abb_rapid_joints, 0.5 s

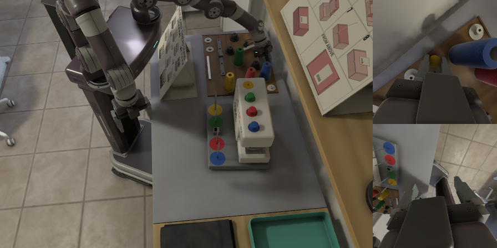R joints 33 -11 30 121 0 40 6, 275 -327 378, 0 0 -100, -64 -76 0, 94. L joints 33 96 18 18 41 38 -86, 593 433 28, 46 -18 -87, -36 -93 0, 29. Torso joints 826. Base. Camera 696 -778 1226, -25 49 -83, 92 39 -5
T_ROB_R: MoveAbsJ [33.3,-11.5,29.9,121.0,0.4,40.5,6.5], vmax, fine, tool0;
T_ROB_R: g_MoveTo 94.0;
T_ROB_L: MoveAbsJ [33.5,96.1,17.6,17.9,41.5,37.7,-85.9], vmax, fine, tool0;
T_ROB_L: g_MoveTo 29.2;
Set_torso [826.2];
Set_base [0.0,0.0,0.0];

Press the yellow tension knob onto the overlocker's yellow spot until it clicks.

T_ROB_R: MoveAbsJ [33.4,-11.4,29.9,121.0,0.4,40.5,6.4], vmax, fine, tool0;
T_ROB_L: MoveAbsJ [33.4,88.9,23.5,20.3,42.3,37.0,-87.0], vmax, fine, tool0;
T_ROB_L: g_MoveTo 17.0;
